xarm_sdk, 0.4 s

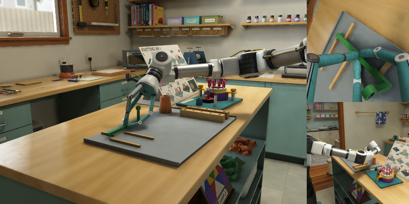R 712 -2 27, 13 76 -64, -11 -63 -77, 3, tips 0 -5 197, 9 4 199, -8 3 199. Camera 278 780 311, 39 -89 -23, -92 -39 -1
arm.set_servo_cartesian([711.8, -1.7, 27.5, -129.9, 0.0, -9.5])
arm.set_gripper_position(16)
arm.move_thumb(0.0, -5.2, 197.4)
arm.move_index(9.3, 4.5, 198.8)
arm.move_middle(-8.1, 3.2, 198.7)

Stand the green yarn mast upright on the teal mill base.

arm.set_servo_cartesian([711.1, -3.6, 58.1, -130.9, 3.4, -12.3])
arm.set_gripper_position(81)
arm.move_thumb(0.0, 8.8, 192.4)
arm.move_index(-16.3, -7.0, 186.8)
arm.move_middle(16.5, -7.3, 187.2)
